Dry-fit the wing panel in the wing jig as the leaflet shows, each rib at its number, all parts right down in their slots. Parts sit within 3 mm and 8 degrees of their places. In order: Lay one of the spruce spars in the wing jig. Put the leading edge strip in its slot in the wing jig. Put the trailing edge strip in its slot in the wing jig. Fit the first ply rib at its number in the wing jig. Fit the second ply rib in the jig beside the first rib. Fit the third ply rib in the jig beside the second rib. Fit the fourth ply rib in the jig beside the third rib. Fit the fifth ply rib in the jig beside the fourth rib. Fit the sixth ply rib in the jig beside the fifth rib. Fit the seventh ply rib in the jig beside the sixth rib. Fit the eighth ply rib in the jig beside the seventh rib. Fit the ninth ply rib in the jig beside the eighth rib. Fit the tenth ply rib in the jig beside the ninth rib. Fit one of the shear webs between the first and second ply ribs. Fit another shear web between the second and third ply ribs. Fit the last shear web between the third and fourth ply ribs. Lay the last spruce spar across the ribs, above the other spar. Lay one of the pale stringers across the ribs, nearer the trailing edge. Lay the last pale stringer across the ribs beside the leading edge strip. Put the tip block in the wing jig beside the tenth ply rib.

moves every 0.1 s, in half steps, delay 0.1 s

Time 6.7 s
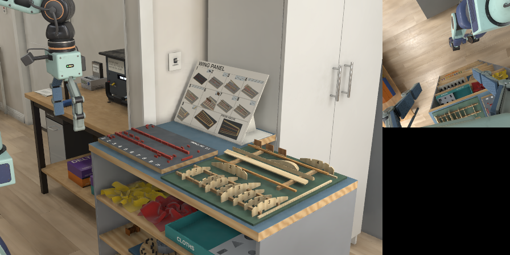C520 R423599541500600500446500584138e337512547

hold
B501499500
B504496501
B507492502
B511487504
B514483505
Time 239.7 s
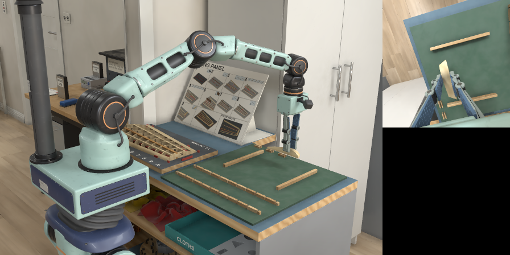C520 R585652644501600500425501434023e505565612

R500496500
hold
hold
R493490501502506501500
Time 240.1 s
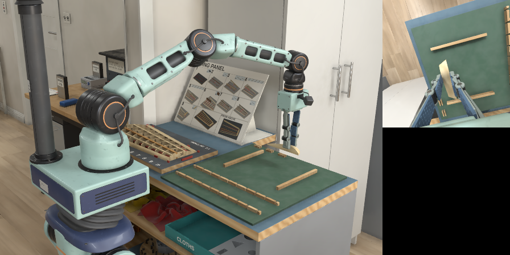C520 R585651644500600500425500434023e505565612

R479478502504512502500
R447472505505520504500
R418476507505532509500e439438519
R404482509504540511500
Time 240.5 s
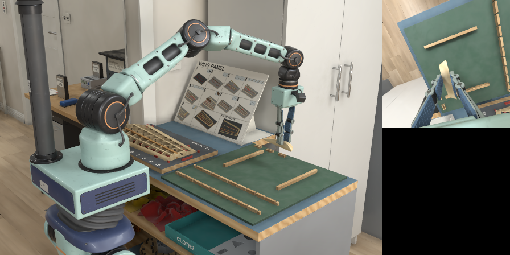C520 R575646645497600504415500447023e496555614

R399488509506546511500
R399494509507550514500
R396496508505552518500
R399496509504554520500
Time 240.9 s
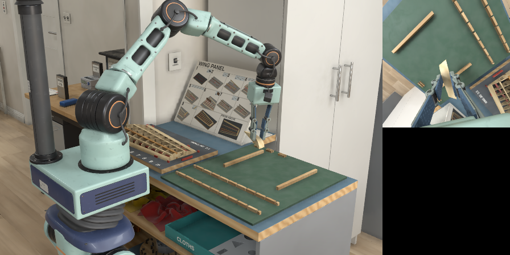C520 R552645647491599512402493481023e482541615

R397498509504556521500e446462498
R397498509503556523500e446468498
R397500510503556523500
R398500511501552522500
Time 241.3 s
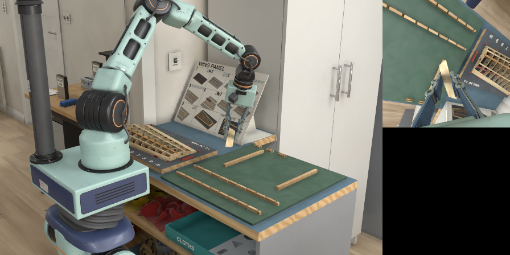C520 R529644649482596521406477524023e469533613

R399500509500550524500
R399504509500546524500
R400508508498542523500e459478488
R402518508497538521500e461484493
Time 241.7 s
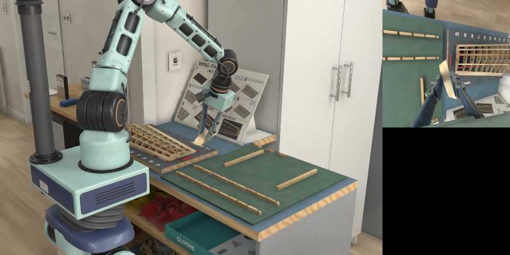C520 R507645651475592529426462555023e459526609

R411530508498532519500e472492498
R443546505499522513500
R477558503499510508500
R496550500
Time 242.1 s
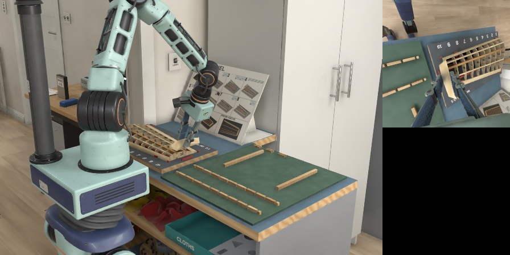C520 R493655652471590532440457568023e457528612

R501530498500500500500
R499512497
hold
hold
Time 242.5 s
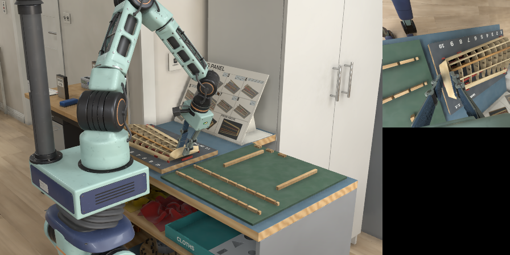C520 R493659652471590532440457568023e459530614

hold
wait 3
R498508504
R497514507
R497516507
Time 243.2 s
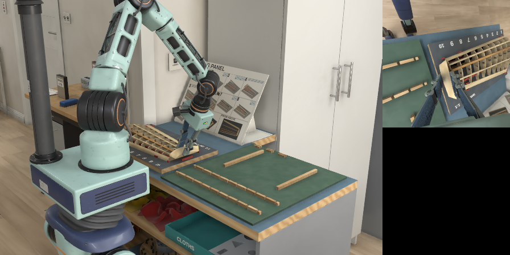C520 R493661652471590532440457568023e459531615

R496514505
R497512503
R497508503
R499504502
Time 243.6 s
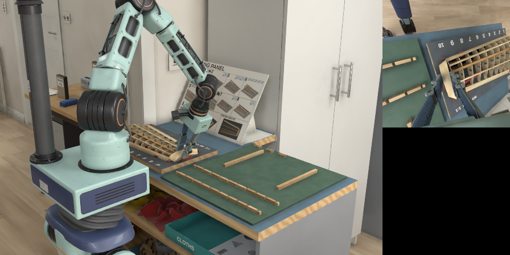C520 R492663653471590532441456568023e460532616

hold
R500502500498500499500
hold
hold
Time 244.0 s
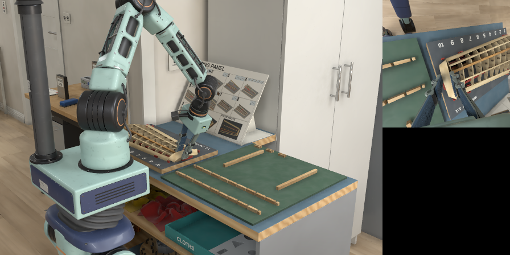C520 R492663653472590532440457568023e459532616

R500502500500500500514
R500502500500500500506
hold
hold
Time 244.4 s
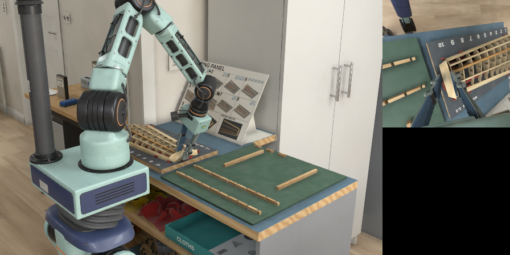C520 R492664653471590532440457568030e459532616

R500500500500500500506
hold
hold
hold
